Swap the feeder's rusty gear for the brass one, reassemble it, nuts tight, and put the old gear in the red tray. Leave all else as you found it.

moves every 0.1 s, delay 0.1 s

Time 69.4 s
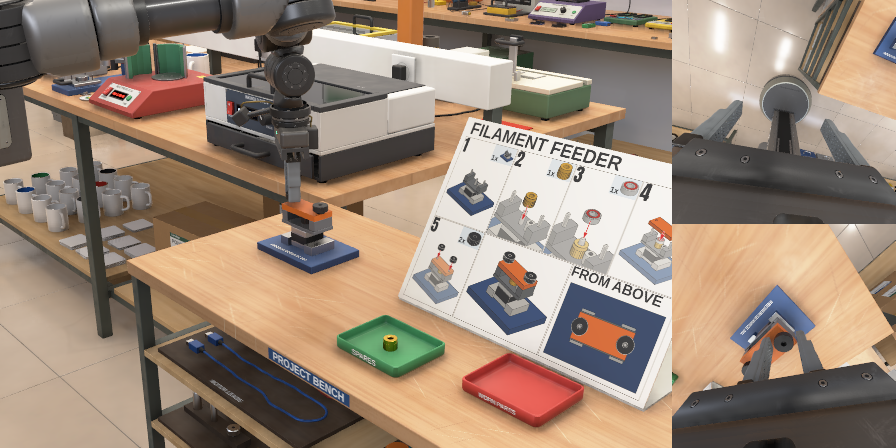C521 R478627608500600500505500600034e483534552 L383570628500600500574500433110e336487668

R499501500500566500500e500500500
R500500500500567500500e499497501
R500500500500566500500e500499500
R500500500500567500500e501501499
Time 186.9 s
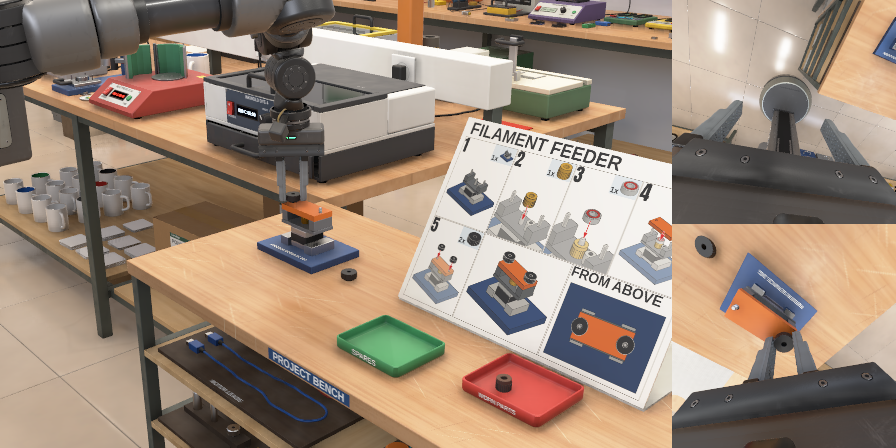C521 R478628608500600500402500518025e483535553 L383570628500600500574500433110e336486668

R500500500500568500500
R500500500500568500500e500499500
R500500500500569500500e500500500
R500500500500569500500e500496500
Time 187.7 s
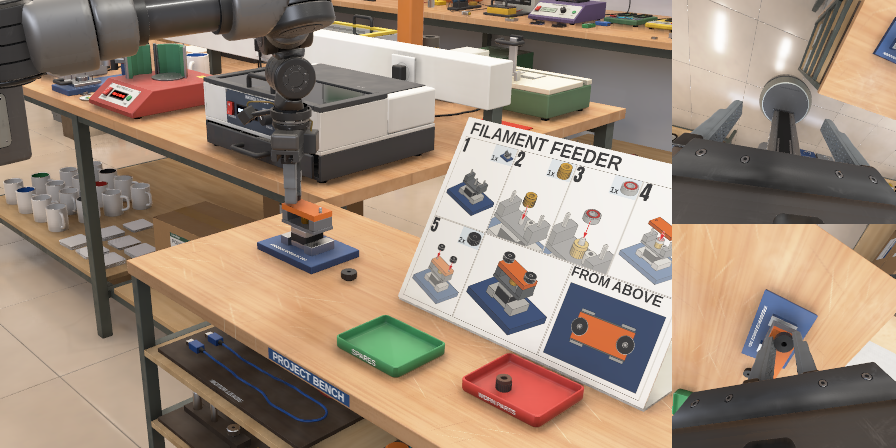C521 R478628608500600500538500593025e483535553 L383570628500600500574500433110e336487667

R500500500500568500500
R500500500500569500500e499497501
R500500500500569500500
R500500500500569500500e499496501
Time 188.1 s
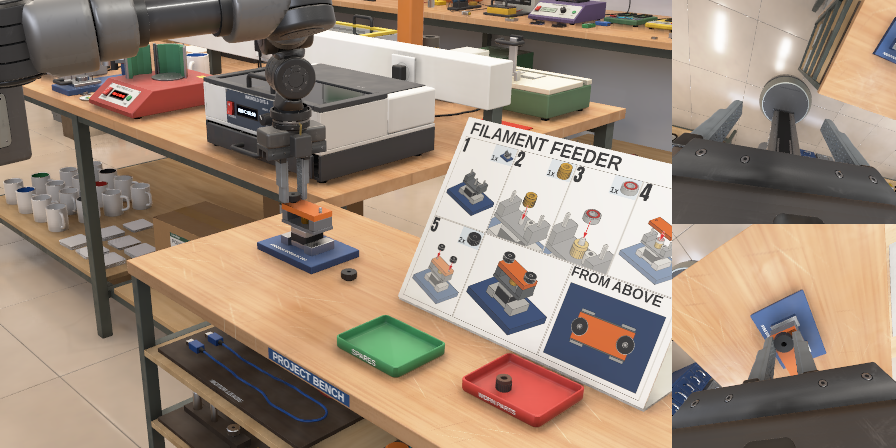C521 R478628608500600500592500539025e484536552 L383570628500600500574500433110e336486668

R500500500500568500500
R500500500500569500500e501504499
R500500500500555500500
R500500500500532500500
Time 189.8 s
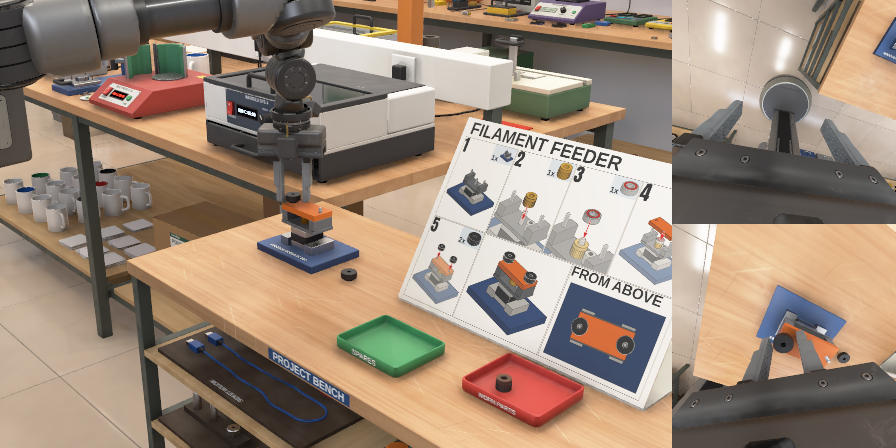C521 R478628608500600500600500495035e483534553 L383570628500600500574500433110e336487667

R499500500500431500500e496484504
R500499500500431500500
R500500500500432500500
R500499500500432500500e498494502
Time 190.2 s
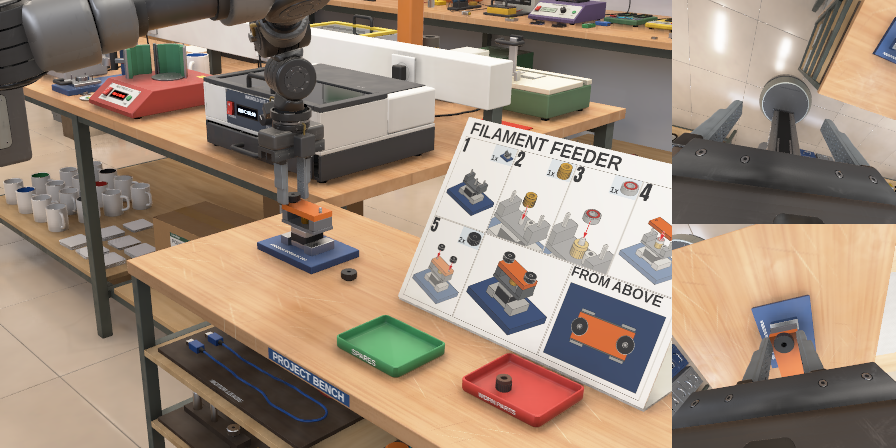C521 R478628608500600500566500575035e482529555 L383570628500600500574500433110e336486667

R500500500500432500500
R500500500500432500500e500500500
R500500500500431500500e501502499
R500500499500432500500
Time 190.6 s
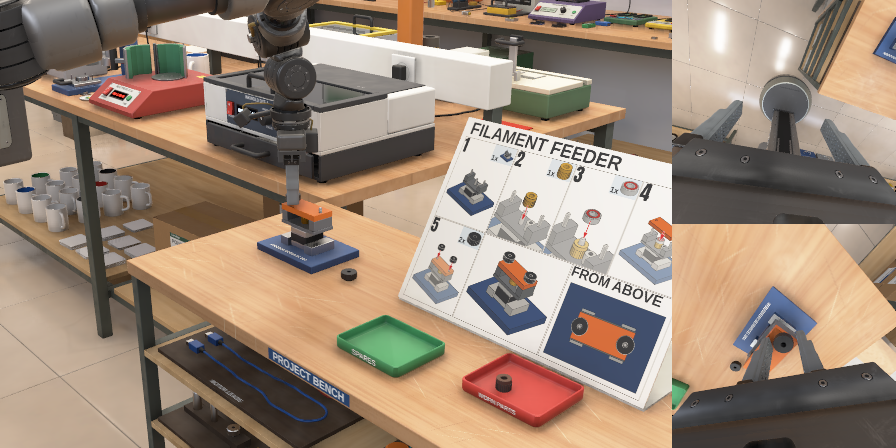C521 R478628608500600500484500599035e481527556 L383570628500600500574500433110e336486667

R500499500500431500500e501499498
R500500500500432500500
R500500500500431500500e501503499
R500500500500431500500
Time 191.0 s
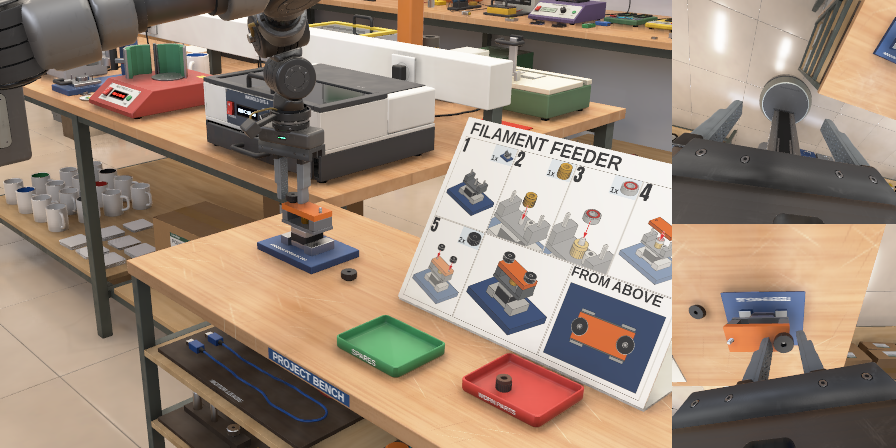C521 R478628608500600500413500549035e481527556 L383570628500600500574500433110e336486668

R500500499500432501500e502502497
R500499500500431501500
R500500500500432500500e501502499
R500500501500431500500
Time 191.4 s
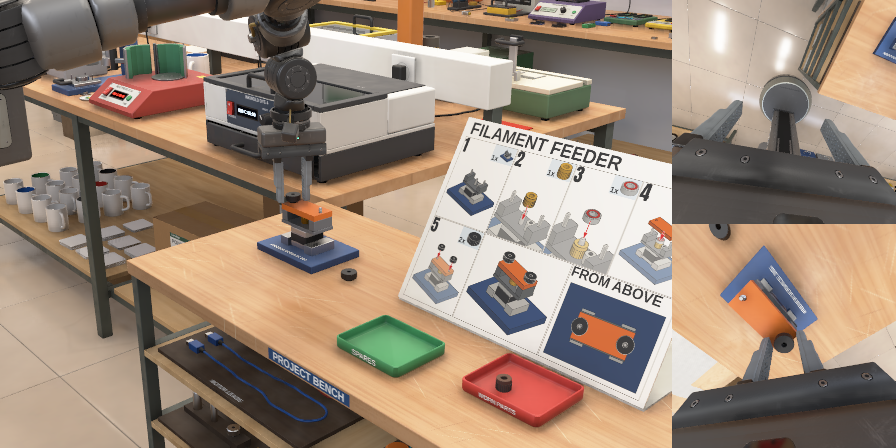C521 R478628608500600500407500463035e481527555 L383570628500600500574500433110e336486668

R500500499500431500500e501502499
R500499500500431500500
R500500499500445500500
R500500500500468500500
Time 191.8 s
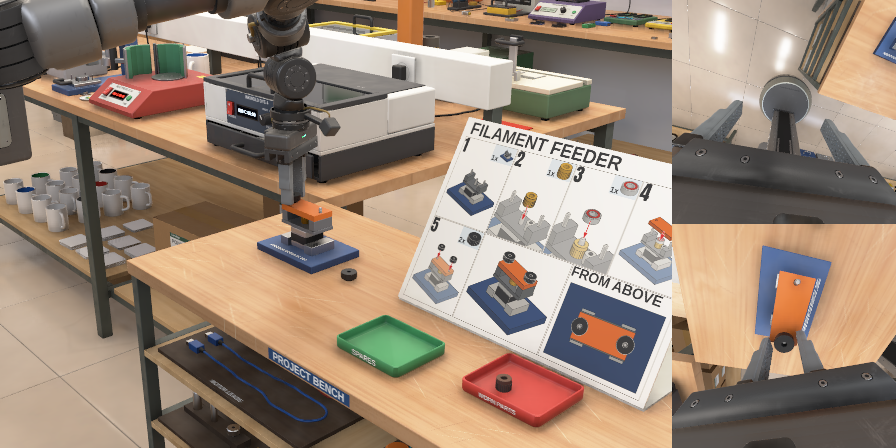C521 R478628608500600500470500405035e481527556 L383570628500600500574500433110e336486668

hold
hold
hold
R500500500500500500465
hold
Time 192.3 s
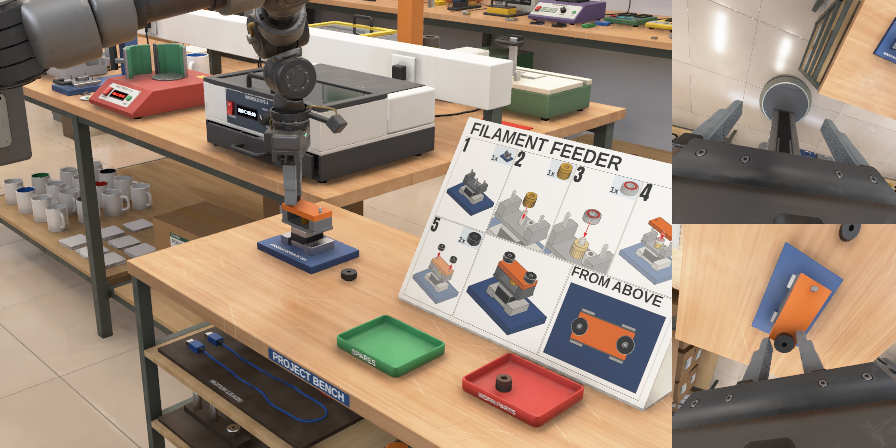C521 R478628608500600500487500401035e480525556 L383570628500600500574500433110e336486668

hold
hold
R500500500500504500500
R500500500500523500500
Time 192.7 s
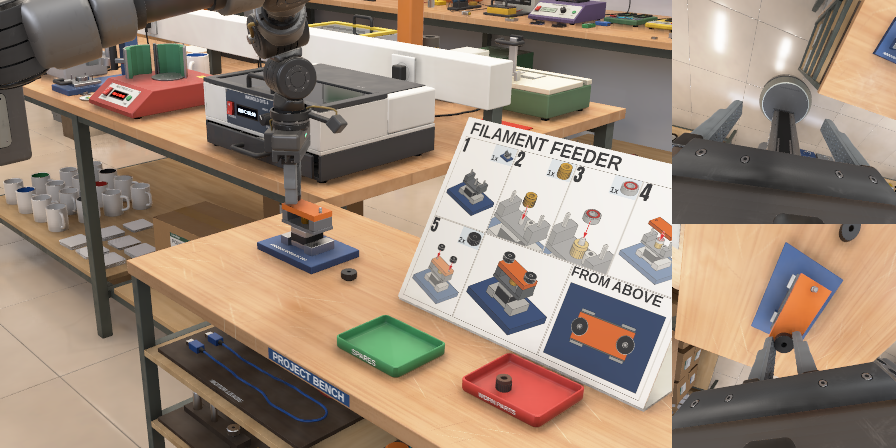C521 R478628608500600500487500401025e480525556 L383570628500600500574500433110e336486668

R499500500500544500500
R499500500500559500500
R500500500500562500500
R500500500500563500500
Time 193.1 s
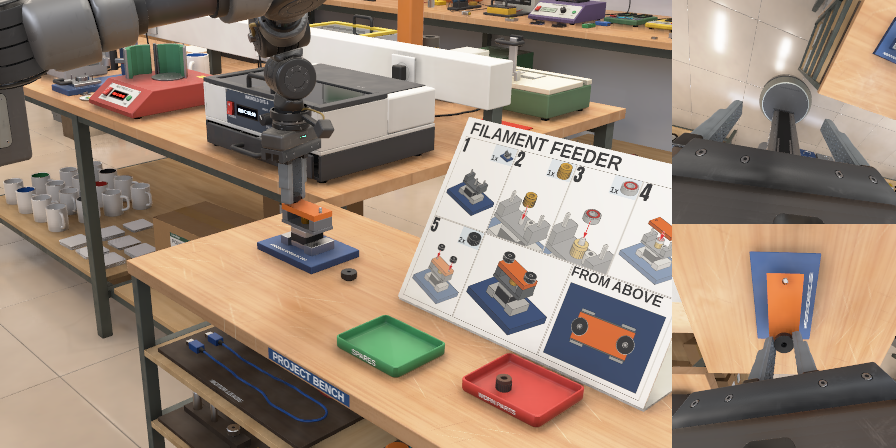C521 R478628608500600500436500423025e481528555 L383570628500600500574500433110e336486668

R500500500500563500500
R500500500500563500500
R500500500500563500500e503510496
R500500500500563500500
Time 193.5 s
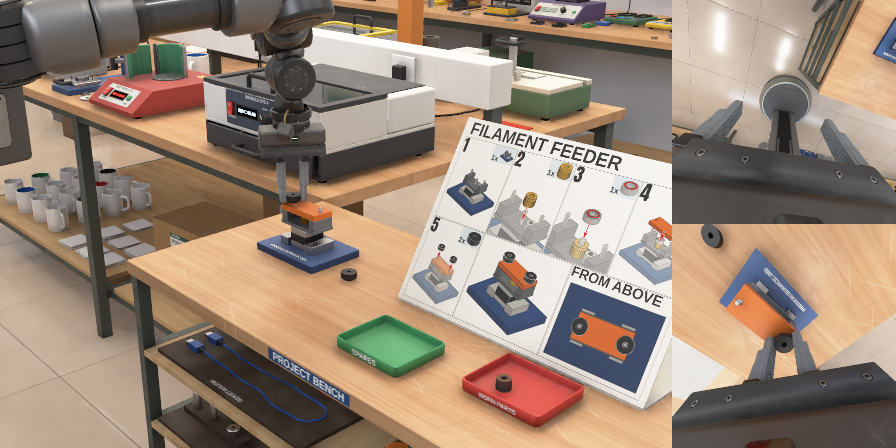C521 R478629608500600500400500494025e483534553 L383570628500600500574500433110e336486668

R500500500500563500500e500502500
R500500500500563500500
R500500500500563500500e500499500
R500500500500563500500e499500501
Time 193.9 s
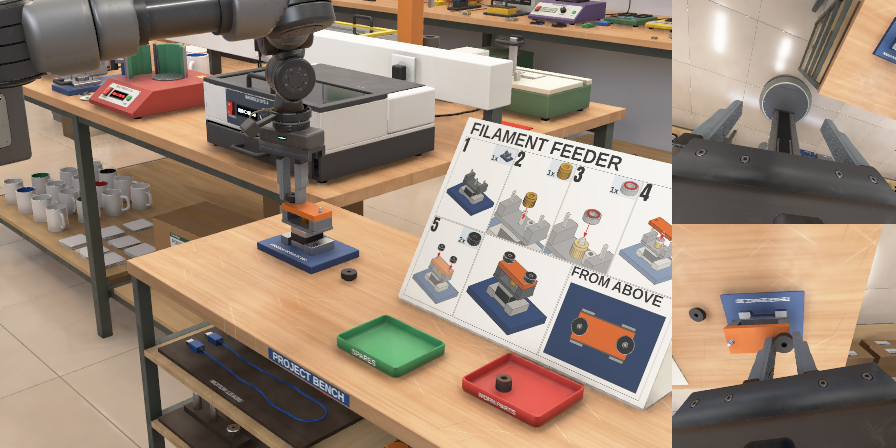C521 R478629608500600500427500568025e484536553 L383570628500600500574500433110e336486668

R500500500500563500500e499496501
R500500500500563500500
R500500500500563500500e500501500
R500500500499562500500e499499502
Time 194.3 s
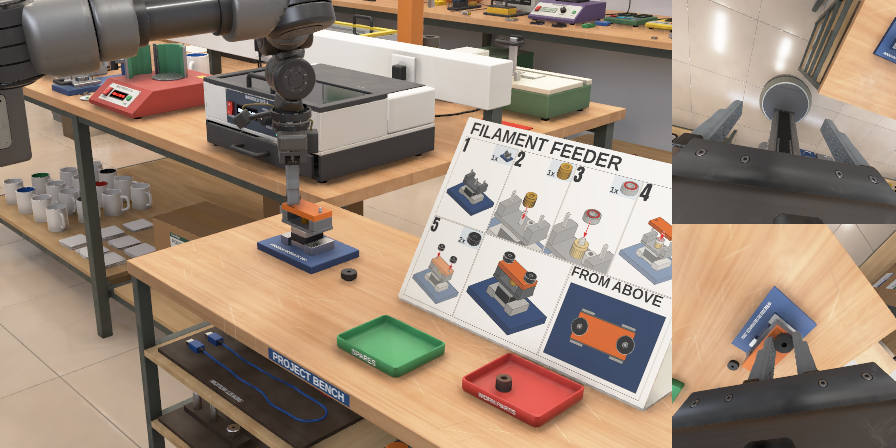C521 R478629608500600500500500600025e484536552 L383570628500600500574500433110e336487667

R500500500499562500500
R500500500499555500500e499499502
R500500500499550500500e499498502
R500500500500545500500
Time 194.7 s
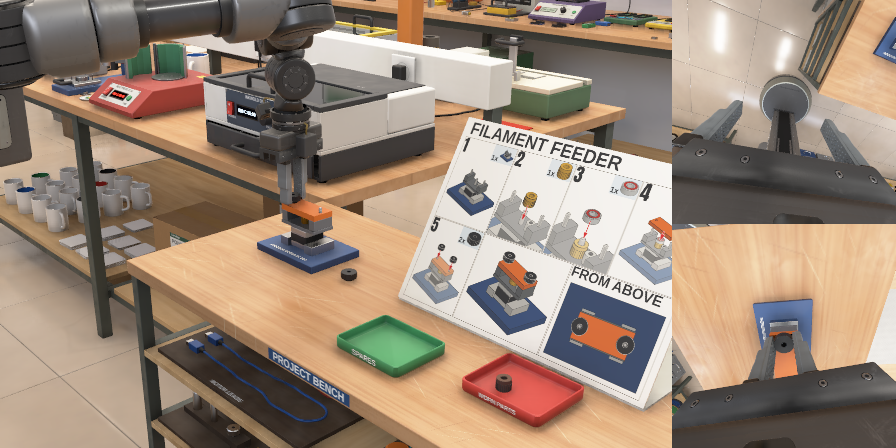C521 R478629608500600500569500573025e484536552 L383570628500600500574500433110e336487667

R500500500499544500500e499500502
R500500500500543500500e500498500
R500500500500543500500
R500500500500544500500e500503500
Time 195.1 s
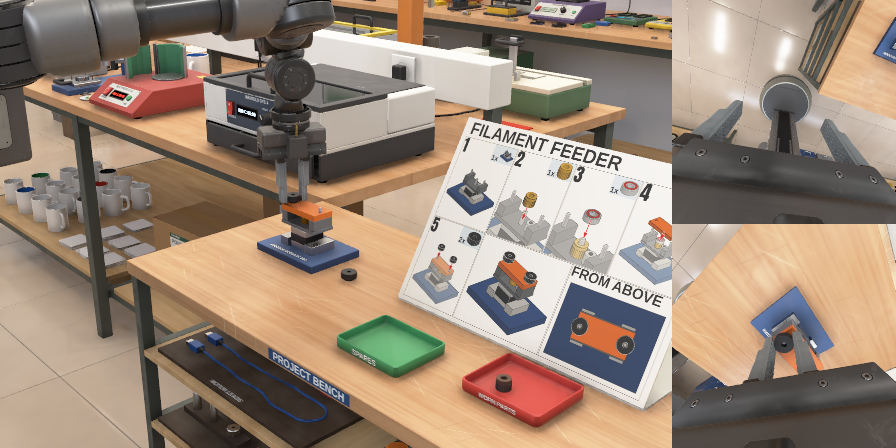C521 R478629608500600500597500525025e483535553 L383570628500600500574500433110e336486667

R500500500500543500500e500498500
R500500500500544500500
R500500500500544500500
R500500500500545500500e501506499
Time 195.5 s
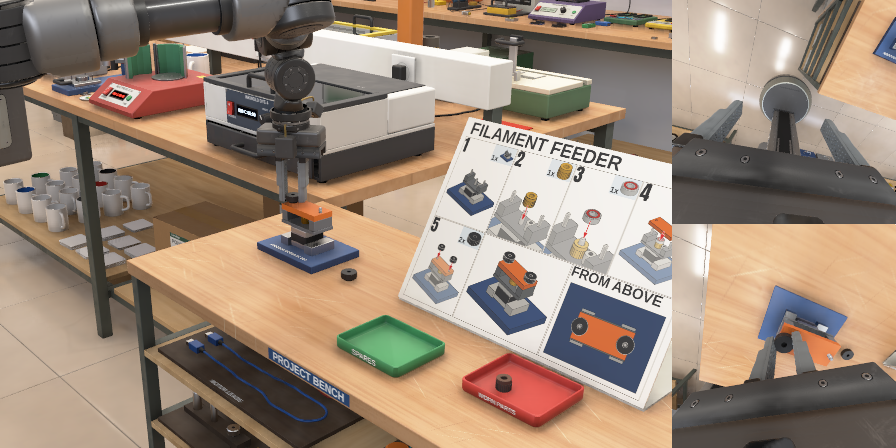C521 R478629608500600500594500465023e483536553 L383570628500600500574500433110e336486667

R500500500500543500500
R500500499500530500500
R499500500500515500500
hold
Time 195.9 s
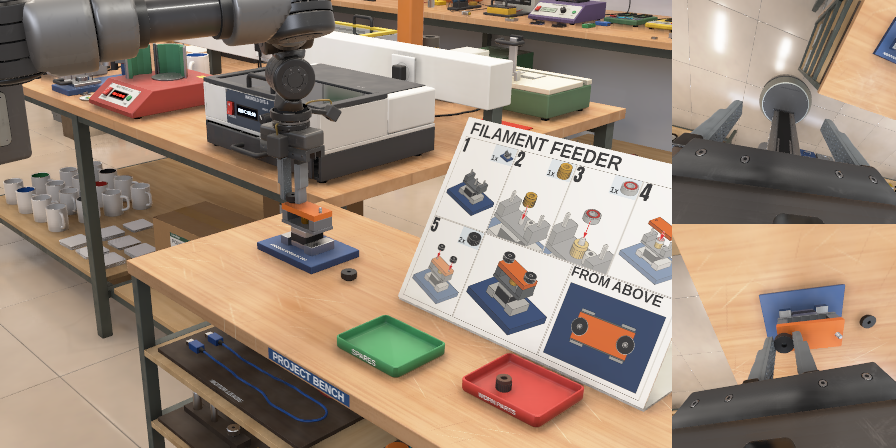C521 R478629608500600500574500432025e484538552 L383570628500600500574500433110e337486668

hold
hold
R500500500500502500515
hold
R500500500500501500500
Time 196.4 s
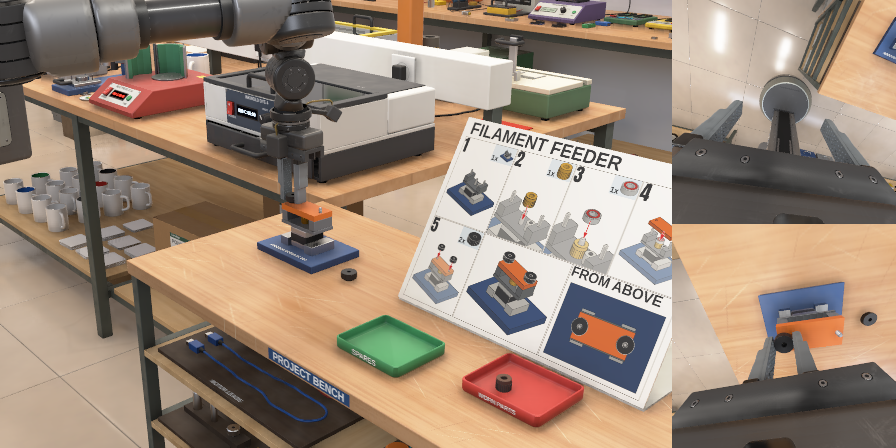C521 R478629608500600500573500431029e484538552 L383570628500600500574500433110e337486668

hold
R500497499500497500500
R500491499500491500500e499485500
R501484497500480500500e499476498
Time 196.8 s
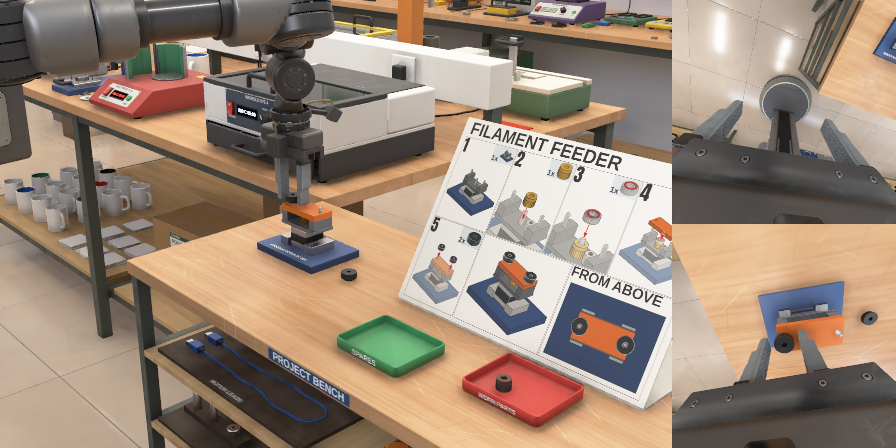C521 R478629608500600500573500431040e484538552 L383570628500600500574500433110e337486668

R504478494500468500500e500473494
R511480483500456500500e505476482
R522488470500448500500e510481470
R529496459500443500500e513488462
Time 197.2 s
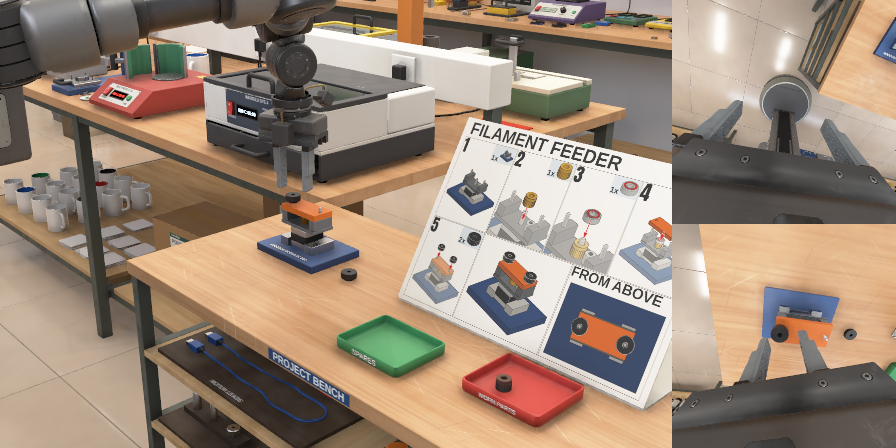C521 R480621605500600500596500470040e485527547 L382570628500600500574499433110e336486668

R532499455500441501500e513492459
R532500454500440500500
R532500455500440500500
R528503458500440500500
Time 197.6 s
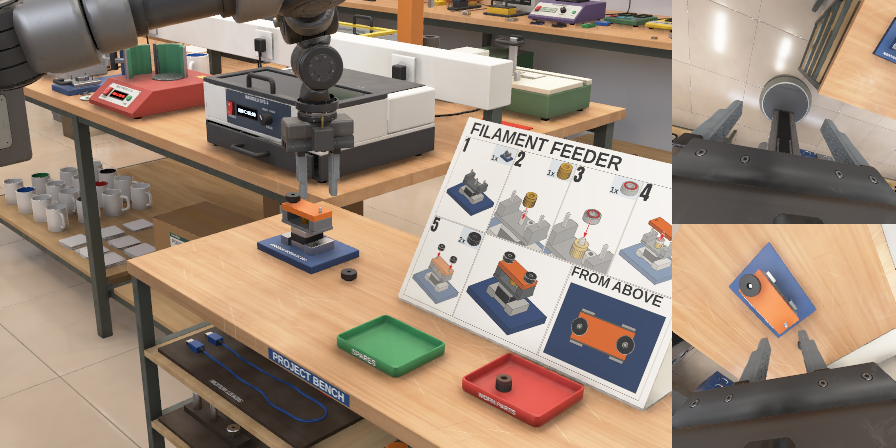C521 R491621590500600500593500536040e489525535 L383570628500600500574500433110e336486668

R525509463499440500500e507508468
R519521473500440500500e507520477
R512534484500441499500e506528488
R505541493500445500500e503524501
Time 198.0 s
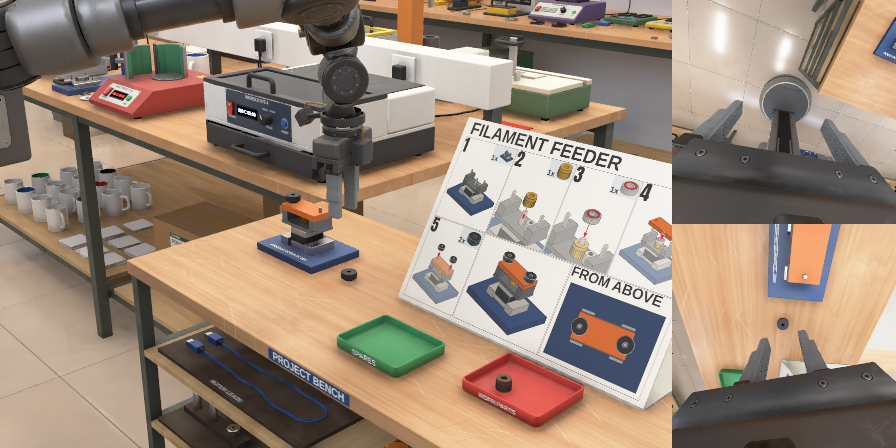C521 R501626575499600500532500595040e492530521 L383570628500600500574500433110e336486668

R501541498500453499500e502524505
R500533500500466500500e501523505
R500525500500481500500
R500516499500492500500
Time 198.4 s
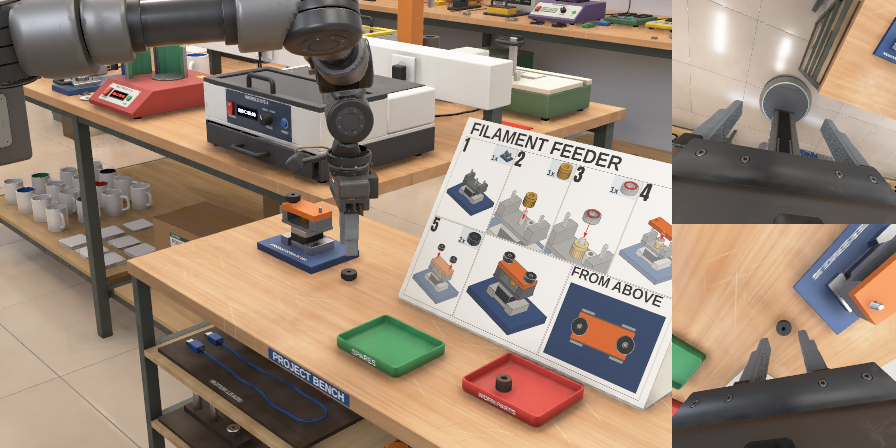C521 R502640574499600500477500597040e493539524 L383570628500600500574500433110e336487667

R500507500
hold
hold
hold
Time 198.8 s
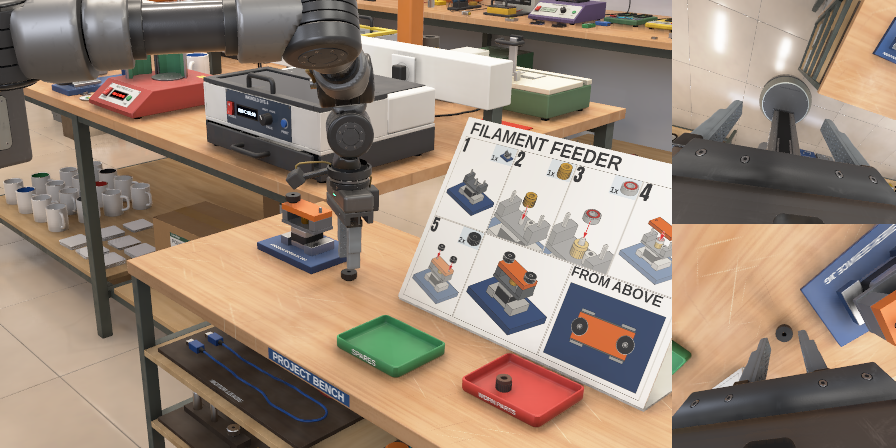C521 R502643574500600500473500596040e493540524 L383570628500600500574500433110e336487667

R500507500
R500514499
R500519499
R500517500
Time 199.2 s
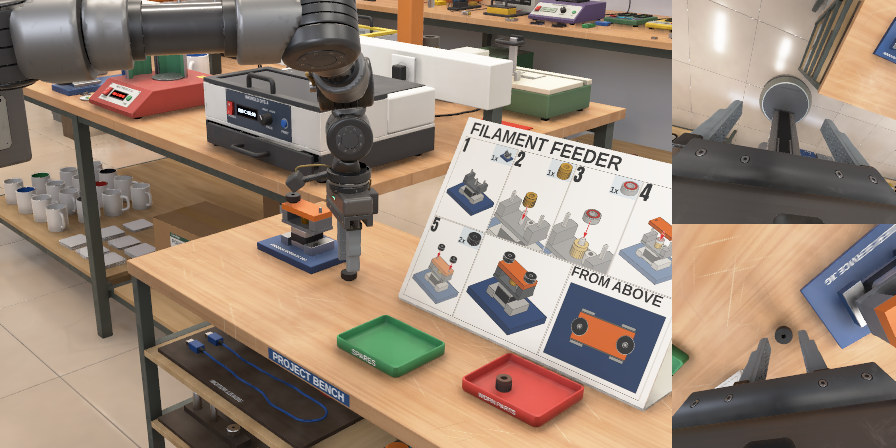C521 R502646574500600500473500596040e492542525 L383570628500600500574500433110e336487667

R500511500501500499500
hold
hold
hold
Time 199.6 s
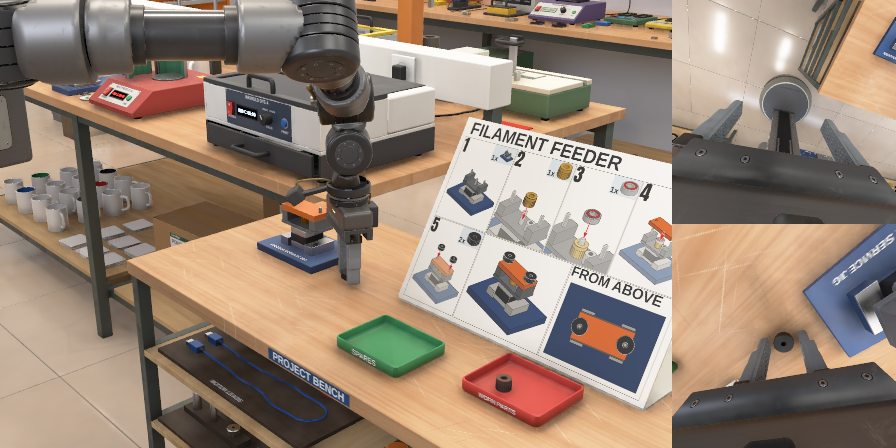C521 R502650574500600500473500596040e492544525 L383570628500600500574500433110e336487667

hold
R500500500499500500460
hold
R499500500500500500500
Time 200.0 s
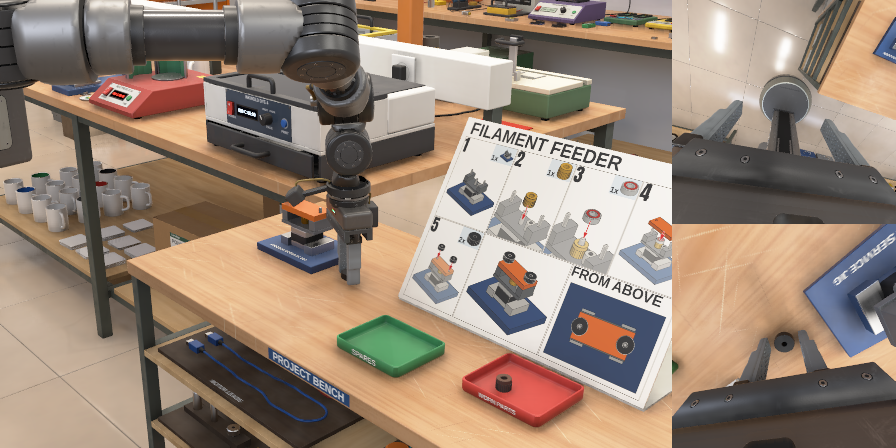C521 R502650574500600500473500596039e492544525 L383570628500600500574500433110e336487667

hold
hold
hold
R500497500500497500500
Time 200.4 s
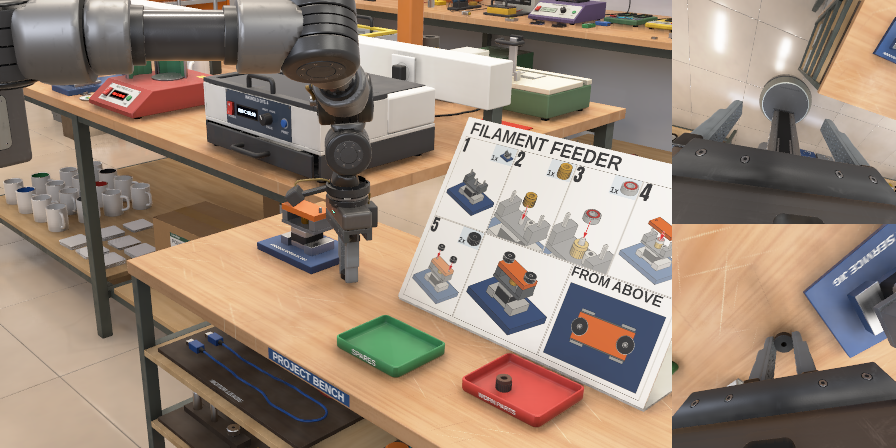C521 R502650574500600500473500596024e492544525 L383570628500600500574500433110e336487667

R500493500500490500500
R500485500500479500500
R500477500500468500500e501485495
R500468500500458500500e500481494
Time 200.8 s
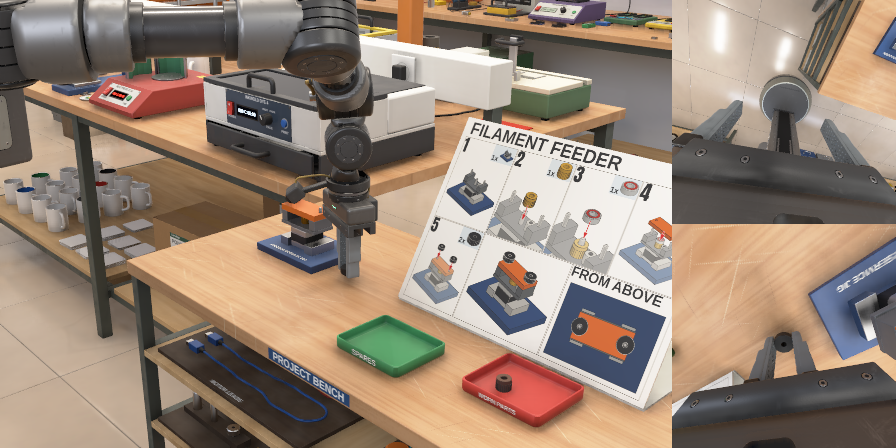C521 R502645574500600500452500588024e493541524 L383570628500600500574500433110e336486667

R500463500500450500500
R500461500499444500500e499475494
R500458501499441500500e499475492
R497462504499442500500e497475499
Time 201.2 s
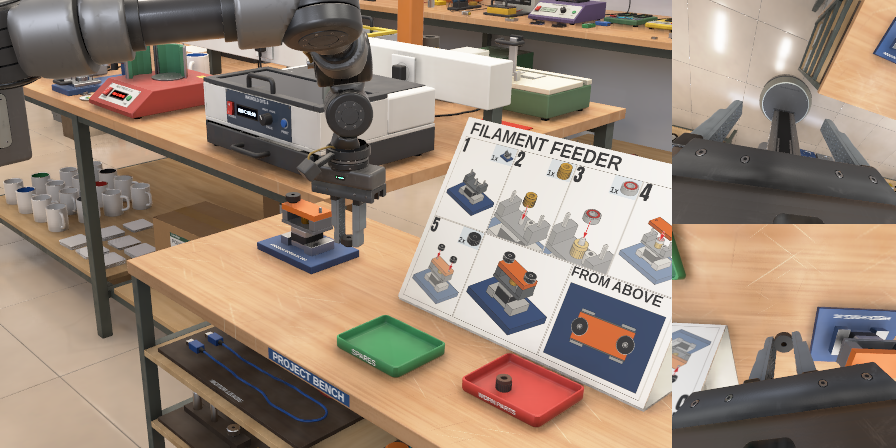C521 R502631574501600500407500536024e492532521 L383570628500600500574500433110e336486668

R495468508500442500500
R491477515500442500500
R486485524500441501500e496492519
R482494531499441500500
